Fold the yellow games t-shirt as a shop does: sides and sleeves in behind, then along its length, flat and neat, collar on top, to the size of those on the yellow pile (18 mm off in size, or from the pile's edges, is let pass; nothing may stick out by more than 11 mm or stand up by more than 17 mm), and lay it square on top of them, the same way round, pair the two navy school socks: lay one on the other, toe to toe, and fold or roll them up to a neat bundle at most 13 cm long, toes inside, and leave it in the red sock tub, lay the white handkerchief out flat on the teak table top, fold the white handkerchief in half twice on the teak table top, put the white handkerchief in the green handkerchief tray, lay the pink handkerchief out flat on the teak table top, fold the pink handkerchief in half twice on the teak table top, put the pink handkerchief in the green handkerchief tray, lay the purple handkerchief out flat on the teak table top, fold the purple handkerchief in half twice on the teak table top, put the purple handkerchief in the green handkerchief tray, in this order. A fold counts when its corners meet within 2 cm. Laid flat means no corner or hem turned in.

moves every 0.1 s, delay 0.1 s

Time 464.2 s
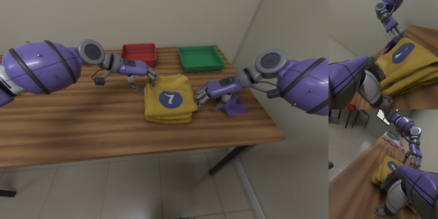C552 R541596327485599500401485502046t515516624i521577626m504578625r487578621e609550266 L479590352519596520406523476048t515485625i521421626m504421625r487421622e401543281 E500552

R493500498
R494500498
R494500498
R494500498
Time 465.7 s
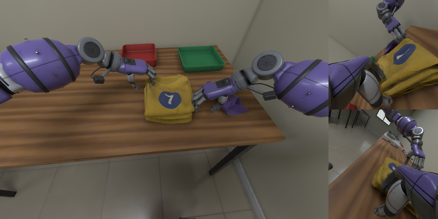C552 R539596326485599500401485502046t515516624i521577626m504578625r487578621e608551266 L479588352519596520406523476048t515485625i521422626m504422625r487421622e401542282 E500552

R512497502 L497490498500500501500
R512496503500503499500 L495490496497498501500
R511493504500506499500 L493490493494497502500
R511487504500508500500 L489490489493496502500
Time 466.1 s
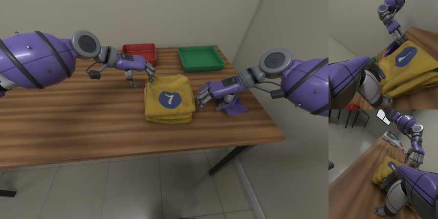C552 R544595327486599501401486504046t515516624i521577626m504578625r487578621e610550265 L478584351518597518406522474047t515484625i521422626m504423625r487422622e400539281 E500552

R510483504500509500500 L486492485494496502500
R509481504500508500500 L484493482494496502500
R507481504500507500500e506488496 L484494482494497501500
R506483503500506500500 L487495484495498501500
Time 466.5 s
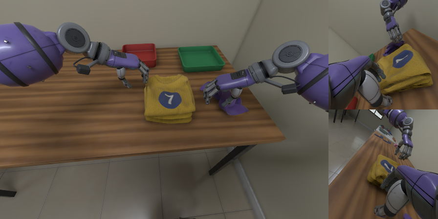C552 R548588328486599502402486516046t515516624i521577626m504578625r487578621e613546262 L472580345514598510407517467047t515484625i521422626m504423625r487422622e395536277 E500552

R505486502500505499500 L489497486496498501500e491493491
R502492501 L493499492
R501497500500501500500
L500500500
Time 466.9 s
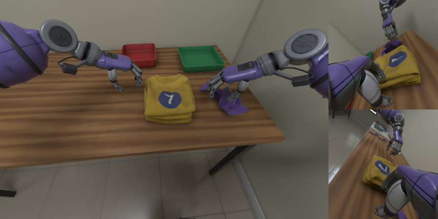C552 R550582329487599503403487523046t515516624i521577626m504578625r487578621e614543261 L467578339513599506408514463047t515484625i521422626m504423625r487422622e391533273 E500552

hold
R500501502
R498502509500497499500
R496504517500495498500
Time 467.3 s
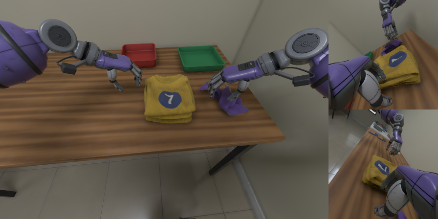C552 R550582330487599503404486523046t515516624i521577626m504578625r487578621e614543261 L467578339513599505408514463047t515484625i521422626m504423625r487422622e391533273 E500552

R493506524500493498500
R492508527499491497500
R492510526499489496500
R492511522500489496500
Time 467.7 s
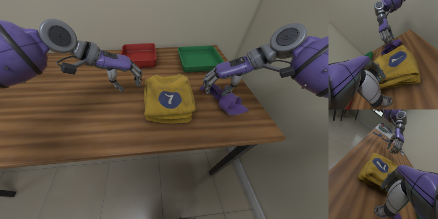C552 R548585339490599501401489513046t515516624i521577626m504578625r487578621e606545271 L467578339513599505408514463047t515484625i521422626m504423625r487422622e391533273 E500552

R494513514500491497500
R496513507500494497500
R496513503500497498500
R495512500
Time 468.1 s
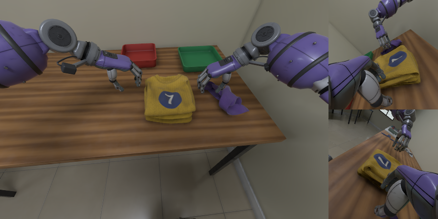C552 R545590345494600499400494500046t515516624i521577626m504578625r487578621e597547280 L467578339513599505408514463047t515484625i521422626m504423625r487422622e391533273 E500552

R495511499
R495509499501500500500
R495506499
R495502499
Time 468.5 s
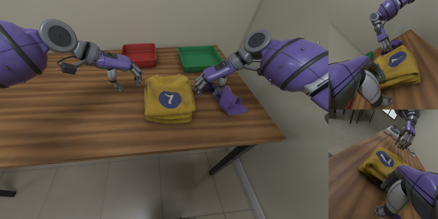C552 R543595345495600500400495499046t515516624i521577626m504578625r487578621e596549281 L467578339513599505408514463047t515484625i521422626m504423625r487422622e391533273 E500552

R495500499
R494500500e499497502
R493500500
R492499500
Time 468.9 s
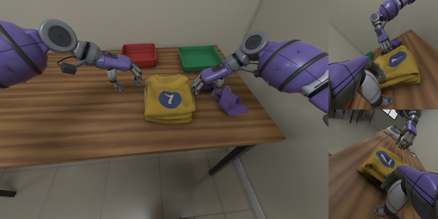C552 R541595345495600500400495499046t515516624i521577626m504578625r487578621e595549281 L467578339513599505408514463047t515484625i521422626m504423625r487422622e391533273 E500552

R492500499
R492500499
R492500499
R493500500
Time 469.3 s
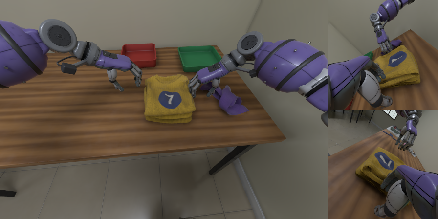C552 R538595344495600500400495499046t515516624i521577626m504578625r487578621e594549282 L467579339513599505408514463047t515484625i521422626m504423625r487422622e391533273 E500552

R494500500
R496500500
R497500500
R499500500
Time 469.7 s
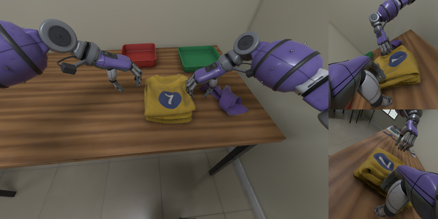C552 R535595344495600500400495499046t515516624i521577626m504578625r487578621e594549283 L467579339513599505408514463047t515484625i521422626m504423625r487422622e391533273 E500552

R503500499
R507500499
R509499500
R511499501
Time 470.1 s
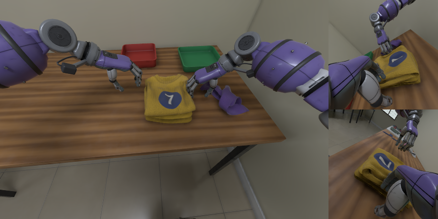C552 R536595344495600500400495499046t515516624i521577626m504578625r487578621e594549282 L467578339513599505408514463047t515484625i521422626m504423625r487422622e391533273 E500552

R513498503500501501500
R514495505500503501500
R515489508500506502500
R514483510500509504500
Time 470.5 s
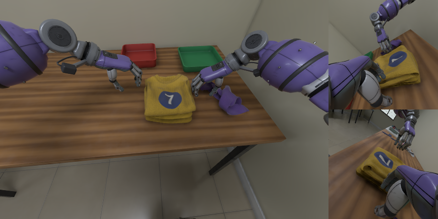C552 R541594345494600500400494501046t515516624i521577626m504578625r487578621e596549281 L467579339513599505408514463047t515484625i521422626m504423625r487422622e391533273 E500552

R513479512500510504500
R511476513500509504500
R509477513500507503500e502488501
R507481511501506502500
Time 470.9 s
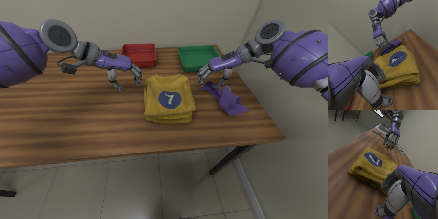C552 R547585350488599501402488514046t515516624i521577626m504578625r487578621e598546280 L467578339513599505408514463047t515484625i521422626m504423625r487422622e391533273 E500552

R504489506
hold
R500500500500500500500
hold
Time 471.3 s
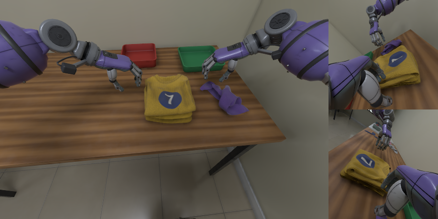C552 R549580353486599503403486519046t515516624i521577626m504578625r487578621e598543281 L467578339513599505408514463047t515484625i521422626m504423625r487422622e391533273 E500552

R499500501 L500500501
R498499505500502500500 L497500508500498501500
R497499510499504499500 L494500516499496501500
R496499515499506498500 L492499524499495501500
R495499518499508497500 L491499528499494502500
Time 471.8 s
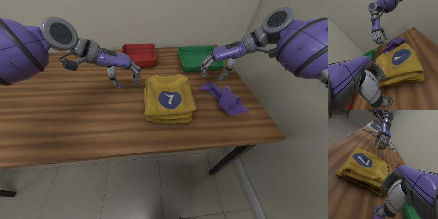C552 R548580356487599502404487523046t515516624i521577626m504578625r487578621e597543282 L465578343512599505409512460047t515484625i521422626m504423625r487422622e392533275 E500552

R495498521499509497500 L488499533499492503500
R494497523499510497500 L487499536499491503500e517495517
R493497525499510497500 L487499539498490503500e520493518
R493498527499511497500 L486498541498490503500
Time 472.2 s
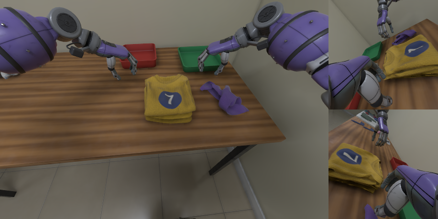C552 R545579365492600502407492536046t515516624i521577626m504578625r487578621e591541287 L460578358507600503414508449047t515484625i521422626m504423625r487422622e398533281 E500552

R494499525499511496500 L486499539499491503500
R493497524499510496500 L487498540500491503500
R494497523499509497500 L488499536499491503500
R495499521500508497500 L489499531499492503500
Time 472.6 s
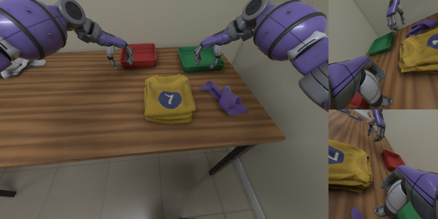C552 R543578376497600500413497550046t515516624i521577626m504578625r487578621e580537294 L454578374504600501422504438046t515484625i521422626m504423625r487422622e410531290 E500552

R496499517500507498500 L491499526500494503500
R496498512500505498500 L493499520500495502500
R498498507500503499500 L496499512
hold
